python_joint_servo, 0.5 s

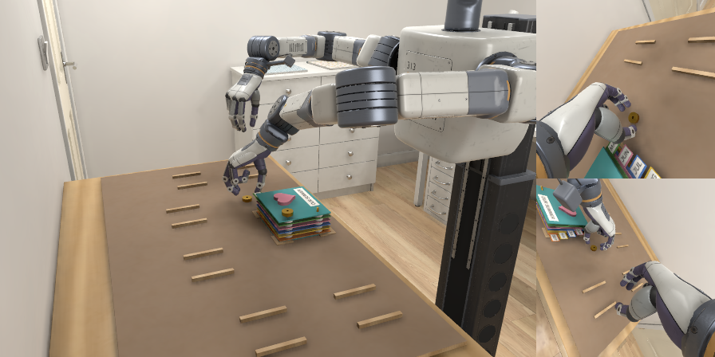R joints 117 93 -113 123 94 -57 -4, 440 -349 148, 0 1 -100, 83 56 1, 34, tips 15 23 124, 24 71 126, 6 72 125, -10 40 66, -21 39 59. L joints 94 2 -109 94 55 -58 78, 506 -151 43, 0 1 -100, -87 50 0, 37, tips 15 -20 124, 24 -73 125, 6 -72 125, -10 -40 66, -22 -39 59. Torso joints 671. Base. Camera 815 876 518, -31 -87 -39, -94 34 -2
right.servo_j([2.048, 1.615, -1.964, 2.141, 1.649, -1.003, -0.076])
right.gripper.move(0.034)
right.move_thumb(0.015, 0.023, 0.124)
right.move_index(0.024, 0.071, 0.126)
right.move_middle(0.006, 0.072, 0.125)
right.move_ring(-0.010, 0.040, 0.066)
right.move_little(-0.021, 0.039, 0.059)
left.servo_j([1.644, 0.030, -1.895, 1.644, 0.954, -1.018, 1.363])
left.gripper.move(0.037)
left.move_thumb(0.015, -0.020, 0.124)
left.move_index(0.024, -0.073, 0.125)
left.move_middle(0.006, -0.072, 0.125)
left.move_ring(-0.010, -0.040, 0.066)
left.move_little(-0.022, -0.039, 0.059)
torso.move(0.671)
base.move(0.000, 0.000, 0.000)

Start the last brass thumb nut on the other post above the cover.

right.servo_j([2.047, 1.615, -1.965, 2.140, 1.649, -1.002, -0.077])
right.gripper.move(0.033)
right.move_thumb(0.015, 0.022, 0.124)
right.move_index(0.024, 0.072, 0.126)
right.move_ring(-0.010, 0.040, 0.065)
right.move_little(-0.022, 0.039, 0.059)
left.servo_j([1.611, 0.019, -1.923, 1.625, 0.914, -0.999, 1.383])
left.move_little(-0.021, -0.039, 0.059)
